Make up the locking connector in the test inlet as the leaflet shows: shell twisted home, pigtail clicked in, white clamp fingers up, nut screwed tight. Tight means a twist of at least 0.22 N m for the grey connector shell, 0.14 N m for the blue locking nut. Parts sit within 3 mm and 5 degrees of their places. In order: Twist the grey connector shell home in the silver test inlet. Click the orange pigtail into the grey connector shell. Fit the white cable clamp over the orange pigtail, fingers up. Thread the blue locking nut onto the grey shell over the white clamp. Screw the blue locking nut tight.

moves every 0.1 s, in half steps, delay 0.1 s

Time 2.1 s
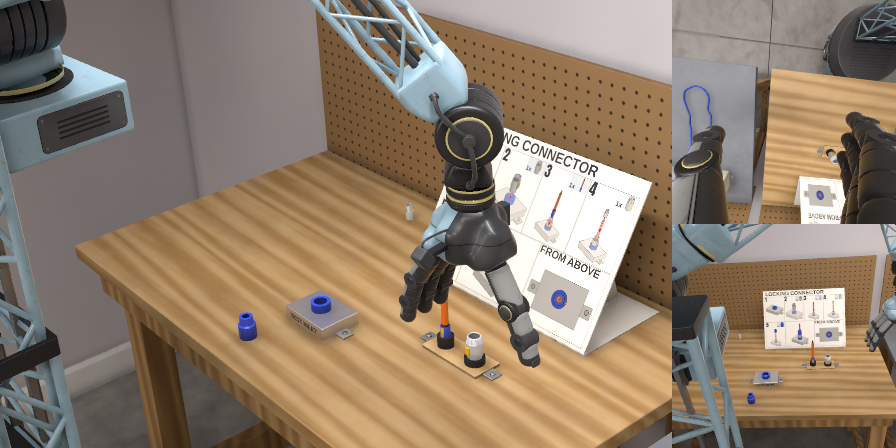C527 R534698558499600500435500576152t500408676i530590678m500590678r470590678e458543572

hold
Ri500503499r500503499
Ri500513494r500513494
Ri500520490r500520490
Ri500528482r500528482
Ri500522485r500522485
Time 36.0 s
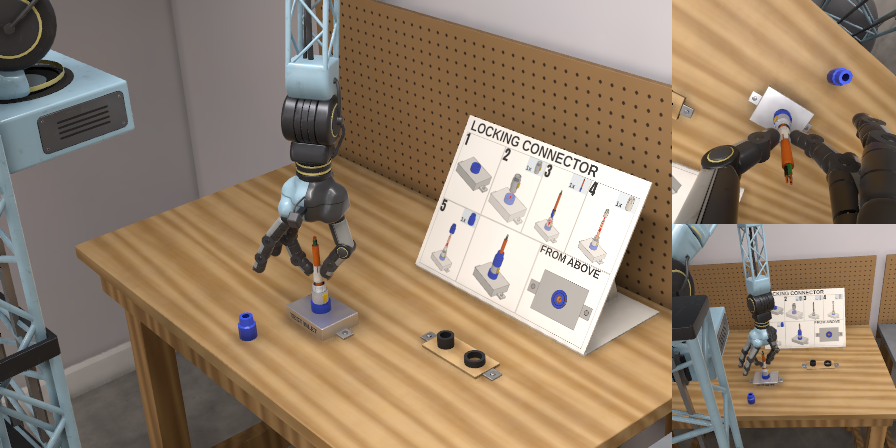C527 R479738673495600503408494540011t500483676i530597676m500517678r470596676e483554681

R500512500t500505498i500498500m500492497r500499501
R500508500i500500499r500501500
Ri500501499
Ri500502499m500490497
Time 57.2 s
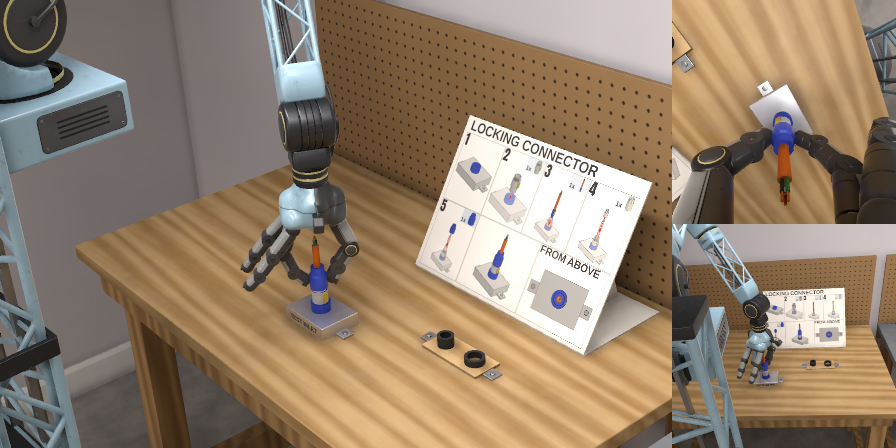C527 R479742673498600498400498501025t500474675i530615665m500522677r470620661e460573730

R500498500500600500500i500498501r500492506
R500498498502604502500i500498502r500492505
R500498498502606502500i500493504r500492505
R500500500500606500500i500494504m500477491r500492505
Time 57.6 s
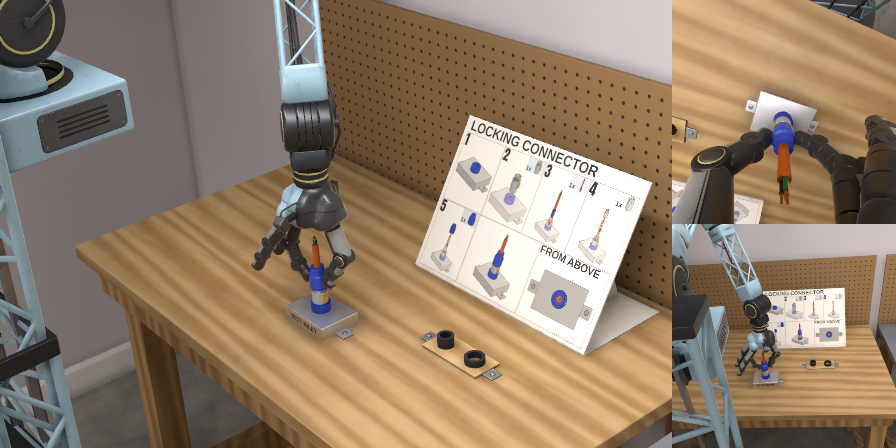C527 R479742673497600500426498568024t500474675i530610669m500522677r470611668e470565716

R500498500500606500500t500515495i500499501r500492505
R500498500502608500500r500492504e535480423
R500500500502608502500m500478491r500492504
R500498500502606502500
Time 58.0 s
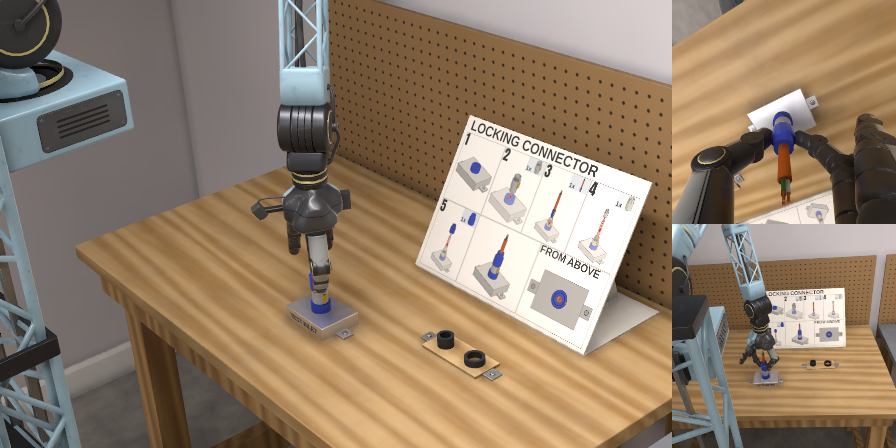C527 R479742673499600502496498600024t500474675i530604673m500522677r470601673e478560700

R500498500500606500500t500514495m500479492r500496502
R500498500500606500500
R500498500502606500500
R500498500502606500500
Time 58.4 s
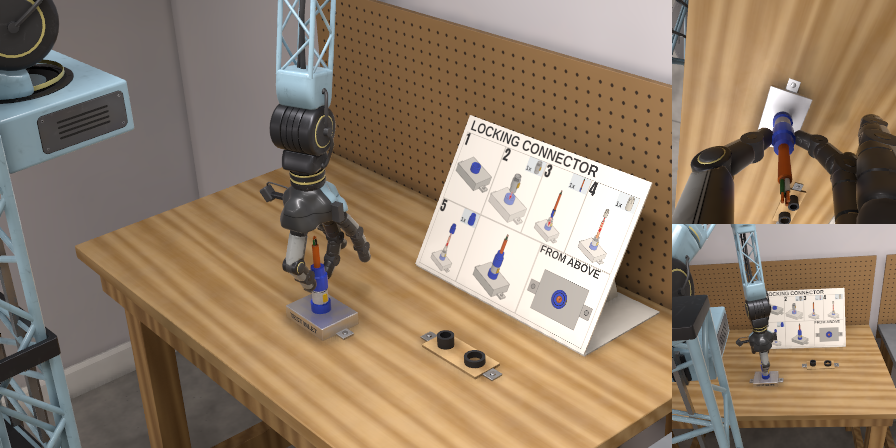C527 R479742673501600502568498573024t500474675i530606671m500522678r470595676e483558688

R500498500502606500500
R500498502500606500500
R500498502500606500500e506498475
R500498502502606500500e506498477
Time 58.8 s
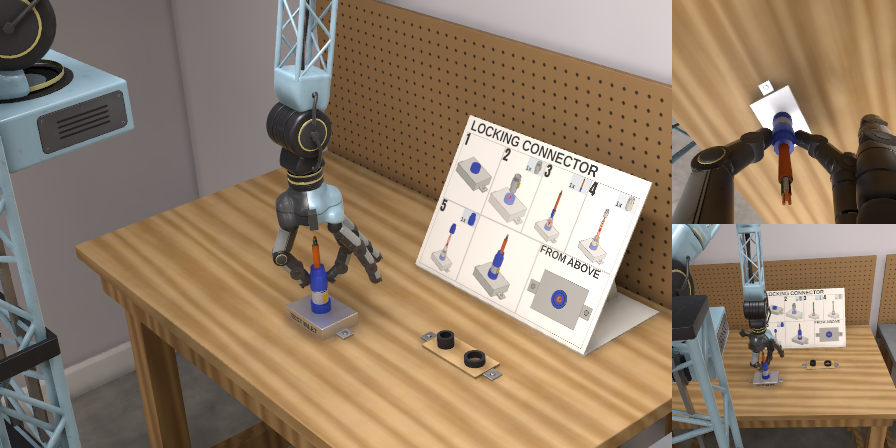C527 R479742673503600501600497493024t500474675i530606671m500522678r470595676e486558680

R500498500502606500500
R500498502502604500500
R500498502502606500500
R500498502502606500500
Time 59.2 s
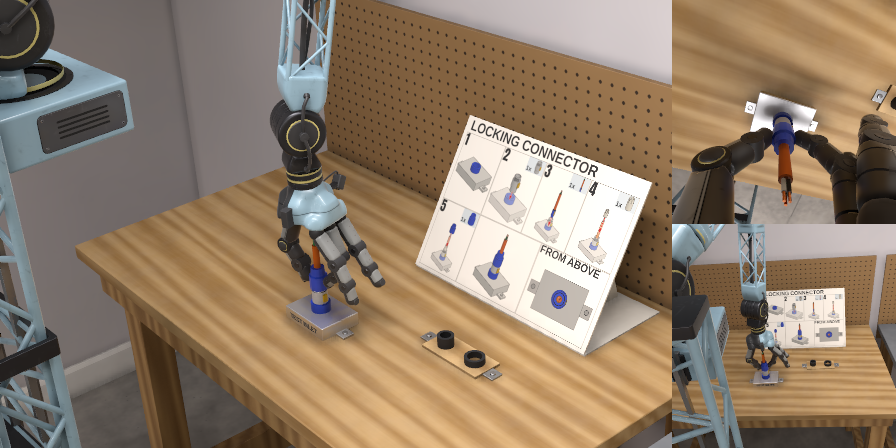C527 R479742673503600499572497431024t500474675i530606671m500522678r470595676e487558676

R502498500500606500500
R502498502500606500500
R502498502502606500500
R502498500502606500500
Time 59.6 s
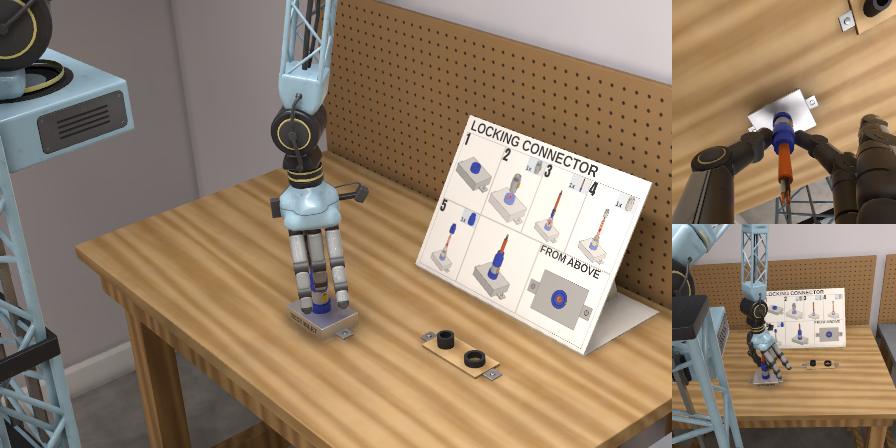C527 R479742673502600497502497400024t500475675i530606671m500522678r470595676e489558670

R502498500502606500500
R502498500500606500500t500513496m500480493e510506447
R502498500502604500500e512508439
R500498500502604500500
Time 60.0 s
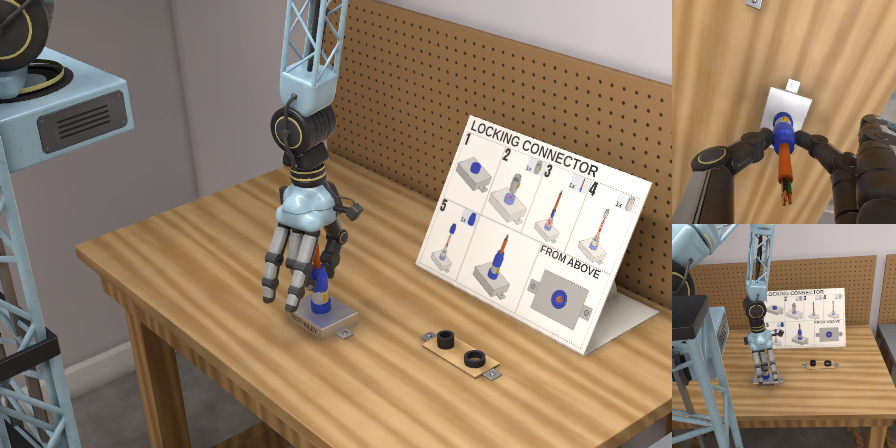C527 R479742674499600496424497435024t500475675i530606671m500522678r470595676e492559658

R500498498502588500500t500512496
R500498498500558500500m500481493
R500498500500530498500t500511496m500482493
Rm500483494
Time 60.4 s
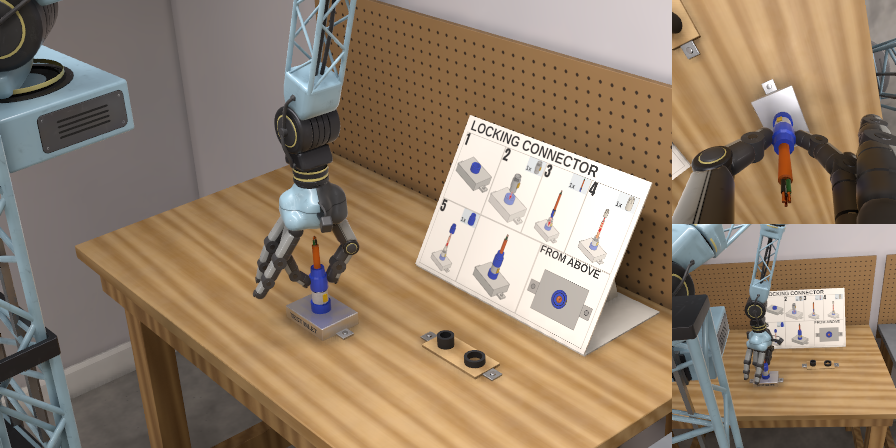C527 R479742674497600498402497483024t500475676i530606671m500522678r470595676e494561648

Rt500510496m500484494
hold
R502498500500500500500
hold
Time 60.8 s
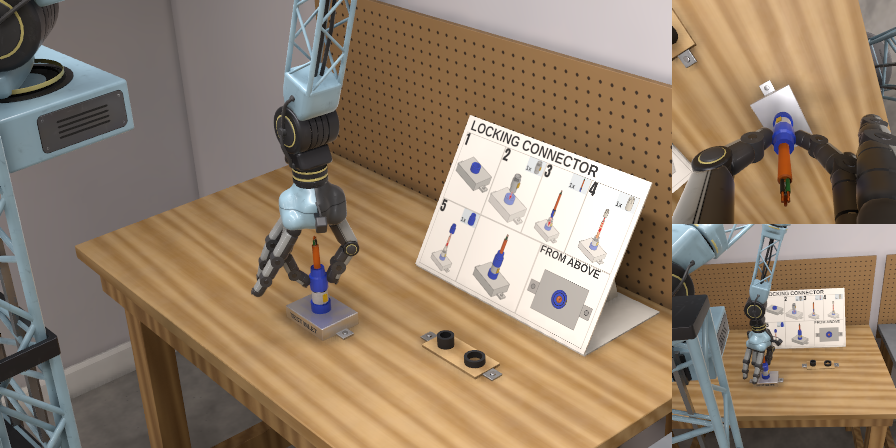C527 R479742674498600498401498487025t500474676i530606671m500522678r470595676e494562646

hold
R500498498t500511496m500482493
hold
hold
R500498500500498500500t500506498i500501499m500491497
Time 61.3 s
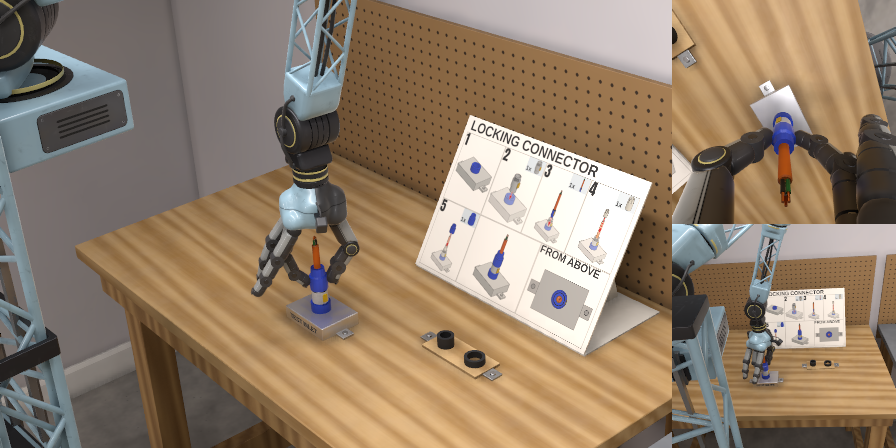C527 R479742674498600498401497488025t500474675i530606671m500522678r470595676e494562646

Rt500501500i500501500m500500501
R500498500500496500500t500499500m500501500
R500498500500496500500
R500500500500492500500t500499499i500501499m500500499
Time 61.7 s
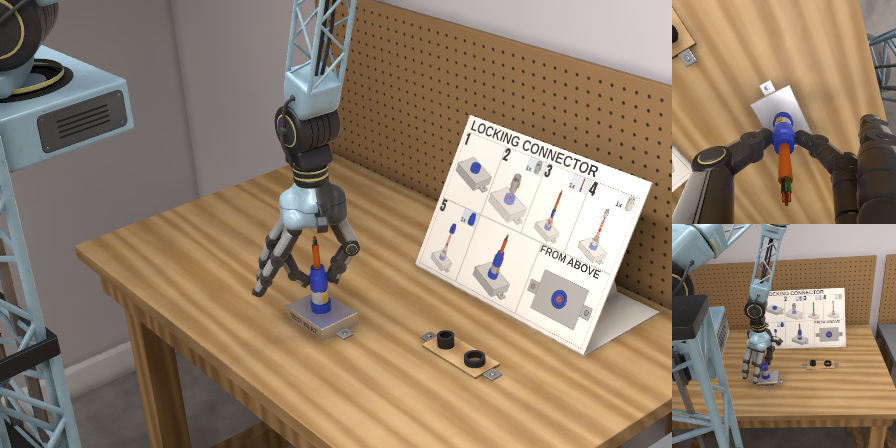C527 R479742674497600498401497486027t500473676i530605672m500524679r470595676e494561647

R500500500500486500500t500499500i500498501m500501500
R500500500500472498500t500495500i500499501m500505500r500502499
R500500500500454498500t500492500i500509494m500509500r500515492
R500500500500428500500t500494500i500514490r500517491
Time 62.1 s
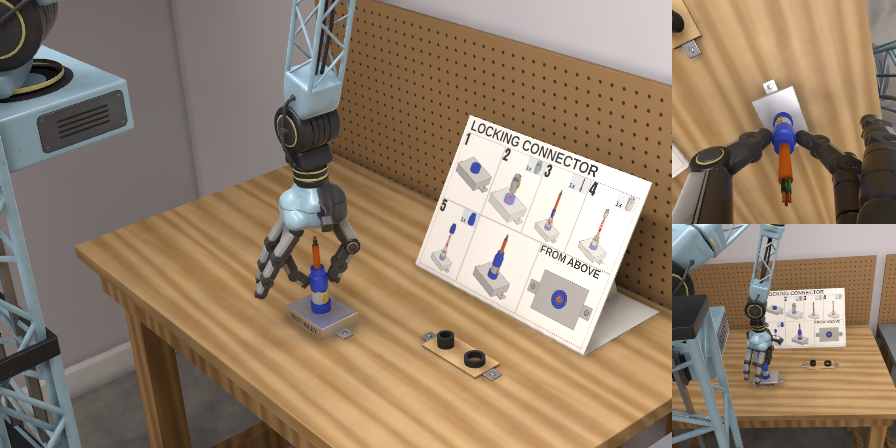C527 R479742674498600497403498475031t500472676i530605672m500526678r470595676e494561649

R500500502500404500500t500497500i500514489m500504500r500516490
R500500502500394500500i500509493r500516489
R498500500498394500500i500507494m500499500r500513490
R500498498498394500500r500510492
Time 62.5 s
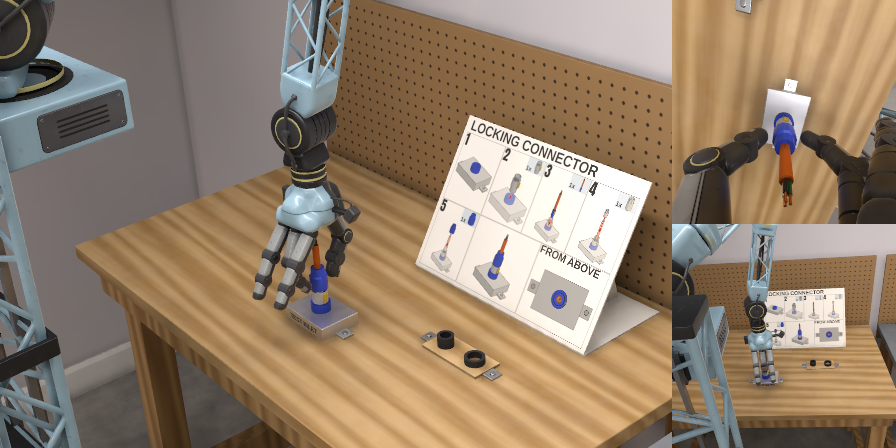C527 R479742674500600497446498416043t500466676i530621660m500533678r470618663e491558663

R500498500498394500500
R500500500500394500500i500502498r500504496
R498500502500394500500
R500500500500394500500i500503497
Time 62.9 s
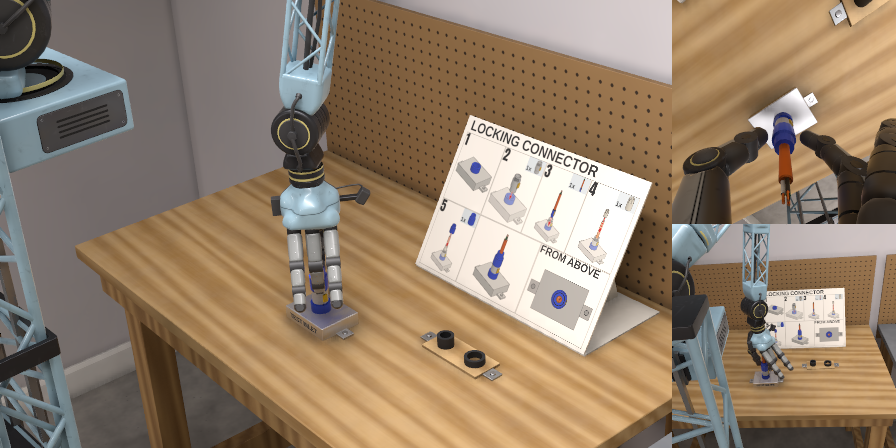C527 R479742673502600498522498402043t500466676i530622659m500532678r470622660e489558671

R500500502500394500500
R500500500498396498500r500503497
R500500500500396498500
R498500500500394500500i500504496
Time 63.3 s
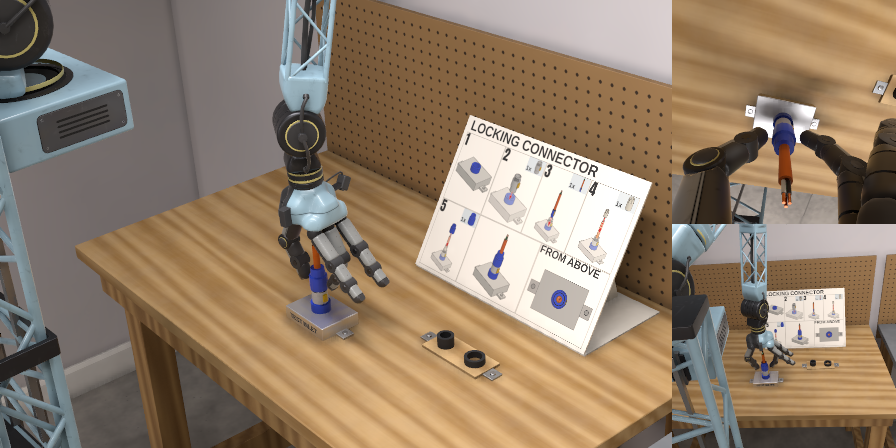C527 R479742674503600500579498438043t500466676i530622659m500532678r470622660e487558676

R498500498498394500500r500505496
R500500498498396500500
R500500500500396500500r500504496e488502533
R500500500500394500500r500501499
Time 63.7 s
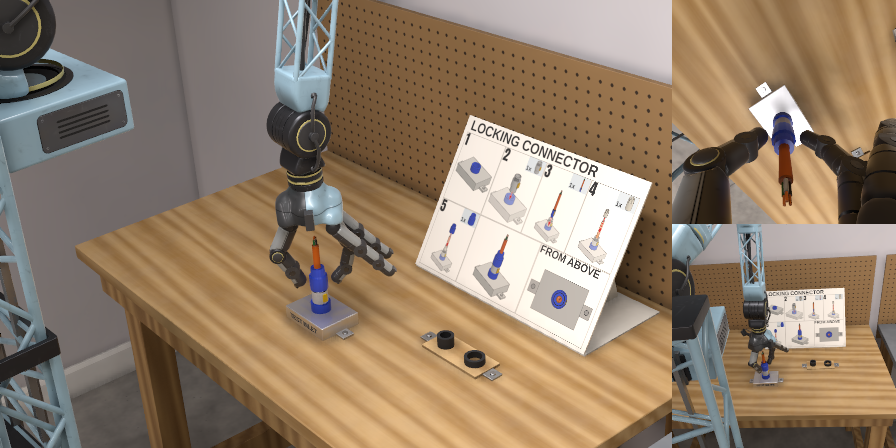C527 R479742673502600502599498512043t500466676i530622659m500532678r470624658e486558681

R500498500500394500500
R500498500498394500500
R500500500498394500500
R500502500500394500500
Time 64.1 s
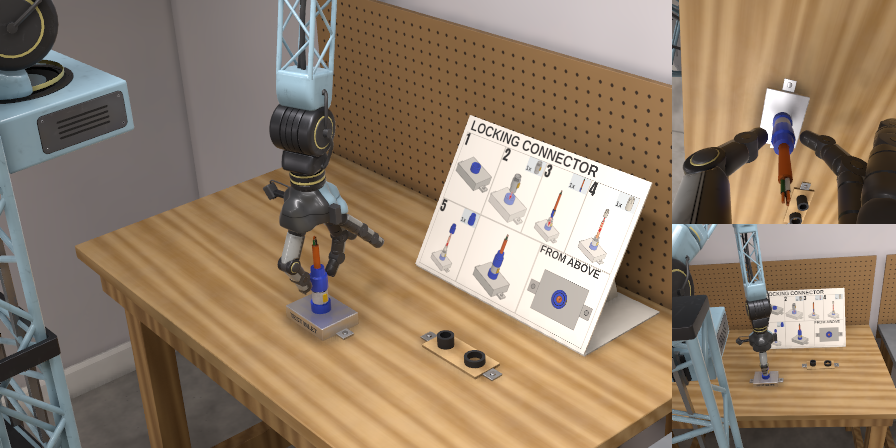C527 R479742673500600503561498579043t500466676i530622659m500532678r470625657e483558689

R500500498500396498500
R500500498500396498500
R498500500498394500500
R500500500498394500500
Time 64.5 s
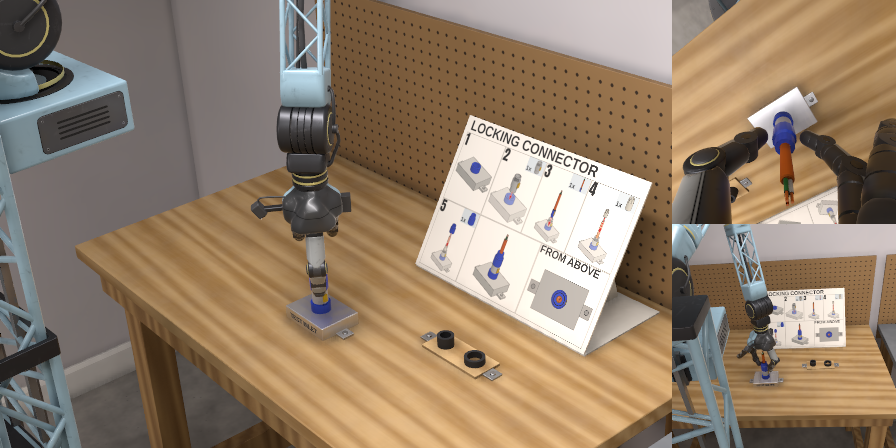C527 R479742673498600502477497597043t500466676i530622659m500532678r470625657e476562704

R500500500498396498500
R500502500500398498500
R500502502500398498500
R500500500498400498500
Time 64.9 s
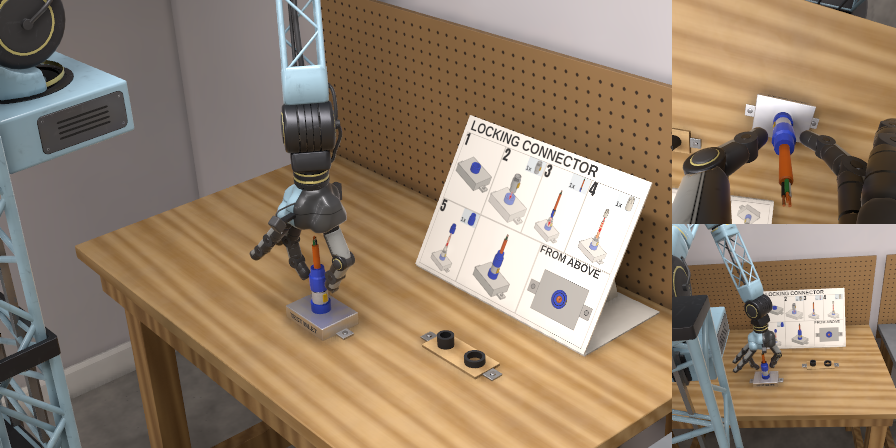C527 R479742673497600500421497561043t500466676i530622659m500532678r470625657e469567718

R500500500498402498500
R500500500500404500500
R500502500500406500500
R502500500500420498500e454542553
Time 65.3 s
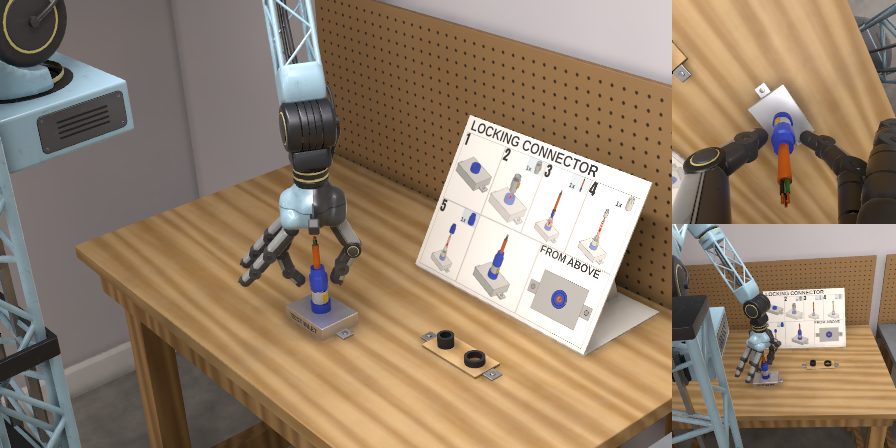C527 R479742673497600498400497493043t500466676i530622659m500532678r470625657e459575732

R500500500500446498500
R500500500500470498500
hold
R500500498500498500500
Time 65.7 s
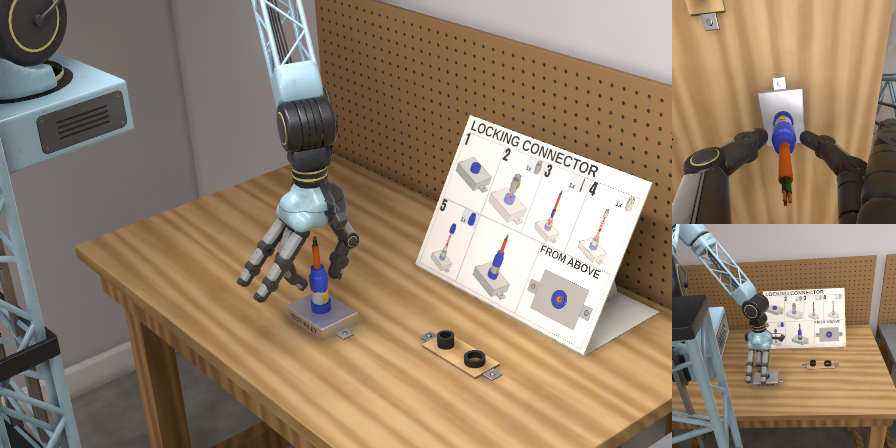C527 R479742673499600497413497451043t500466676i530622659m500532678r470625657e452581740

hold
hold
R500500500500502500500t500503500i500503498m500496500
Rt500506500m500493500
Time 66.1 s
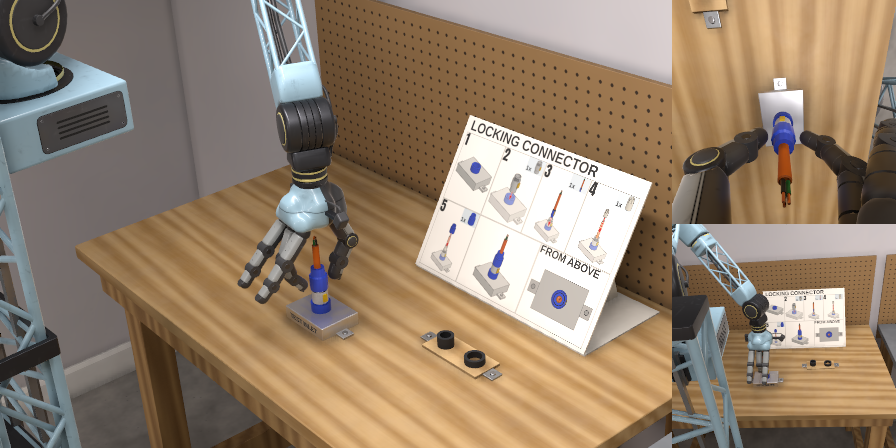C527 R479742673499600497413497450043t500466676i530622659m500532678r470625657e451581740

R500500500500504500500t500509500m500494500
R500500500500504500500t500504500m500494500
R500500500500508500500t500504500m500495500
R500500498500514500500t500504499i500499501m500492498r500499501
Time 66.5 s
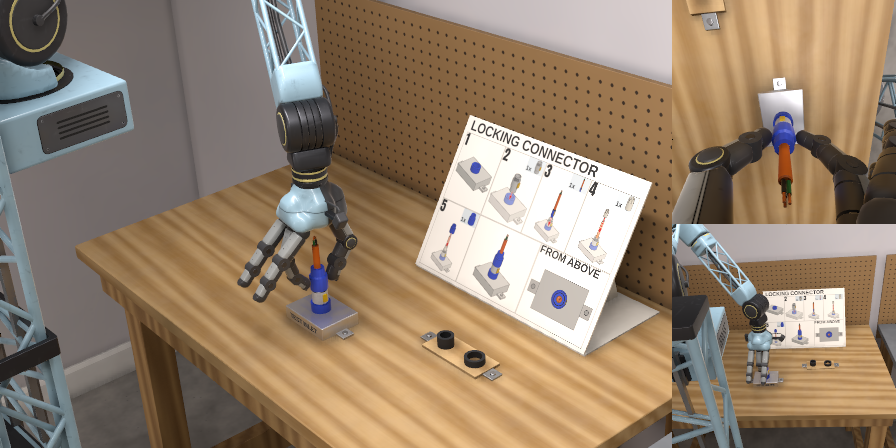C527 R479742673499600497412498452031t500472676i530624657m500526678r470625657e452581740

R500500498500528500500t500513496i500494505m500479492r500495504
R500500500500546500500t500521492i500493506m500468485r500493506
R500500500500568500500i500492506m500470486r500493506
R500498500500584500500i500492506m500470487r500492506
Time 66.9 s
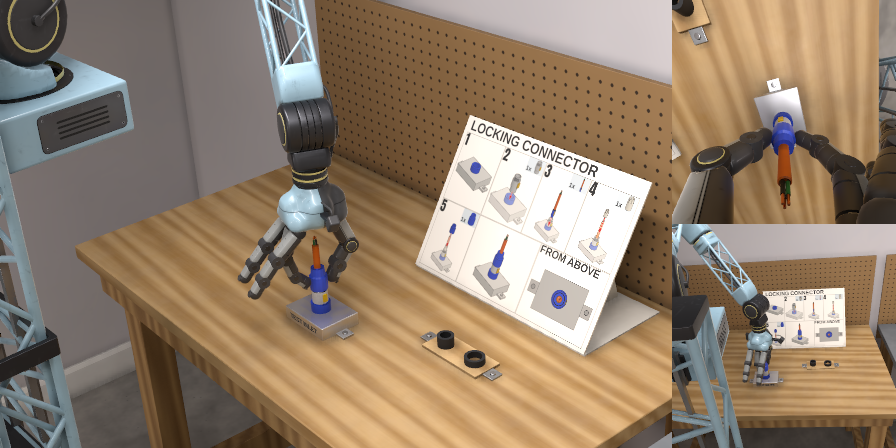C527 R479742673498600497404498471027t500473676i530620661m500523678r470621660e455578737

R500498500500592502500i500492506m500471488r500492506
R500498500500594502500t500519493i500492505r500492506
R500498500500598500500i500492505m500472488r500492505
R500498500500602500500i500492505r500492505e545466429
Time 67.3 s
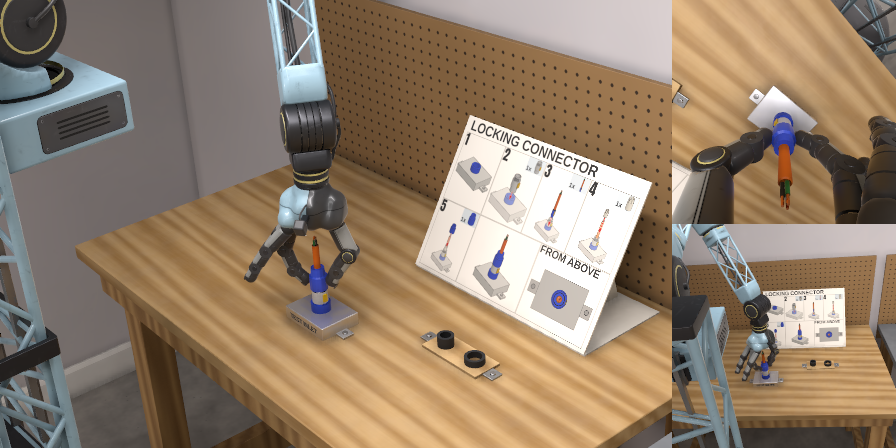C527 R479742673497600499406498535026t500474675i530611667m500523678r470612667e464570724

R500498500502606502500i500492505r500493504
R500498500502608502500i500492505m500472489r500492504
R500498500502610500500t500518494i500492504
R500498500500610500500r500494503
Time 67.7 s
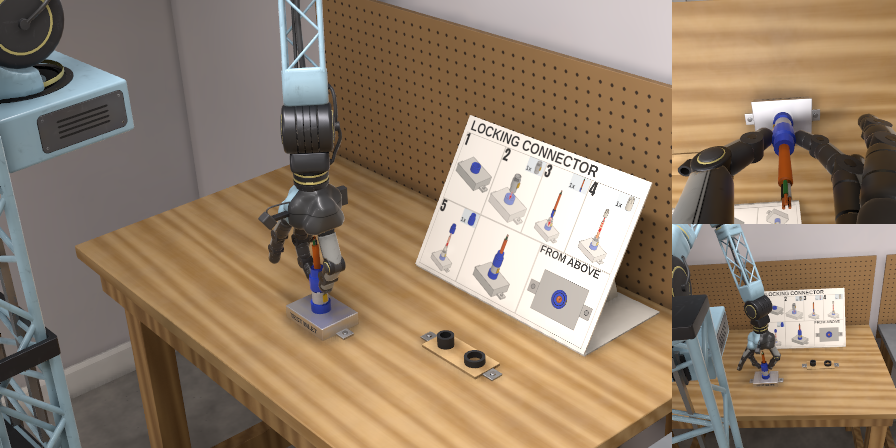C527 R479742673497600501458498591026t500474675i530602673m500523678r470603672e474563709

R500498500500610502500i500496502m500473489r500494503
R500498500502610502500t500517494i500497501
R500498500502610500500m500474490
R500498500502610500500m500475490
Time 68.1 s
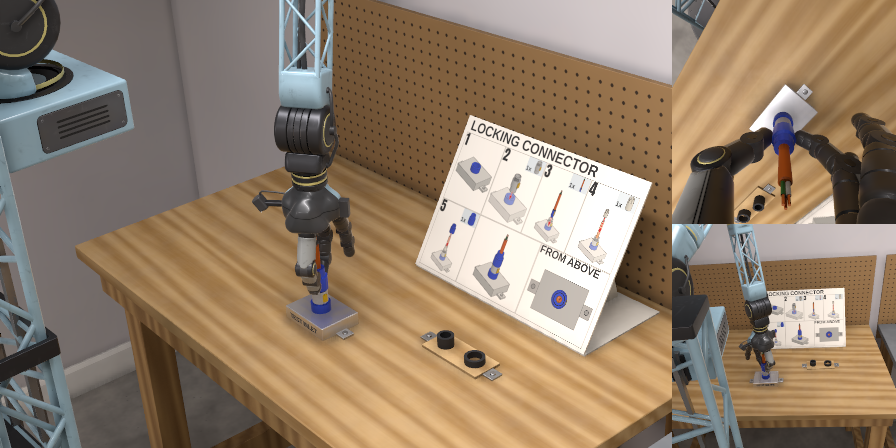C527 R479742673499600502537498593026t500474675i530596676m500523678r470596676e481559693

R500498500502610500500
R500498500502610500500
R500498500500610500500t500516494
R500498502500610500500m500476490
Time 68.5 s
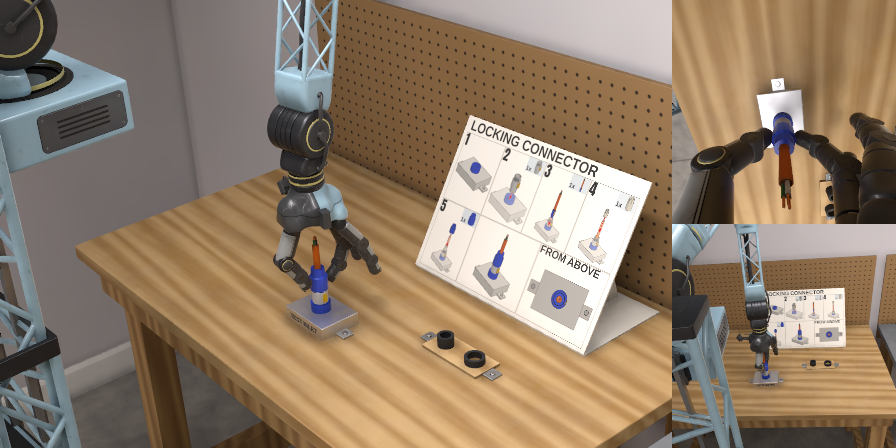C527 R479743673502600502593498536026t500474675i530594676m500523678r470595676e485558684

R502498500502610500500
R502498500502610500500e508498471
R500498500502610500500
R500498502500610500500
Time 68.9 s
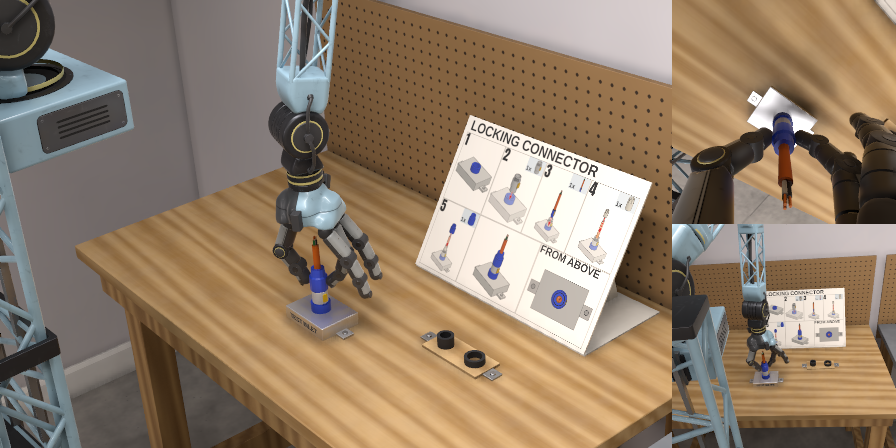C527 R479743673503600500590498457026t500474675i530594676m500523678r470595676e487558678

R500498500500610500500
R502498500500610500500
R502498500502610500500
R500498500502610500500
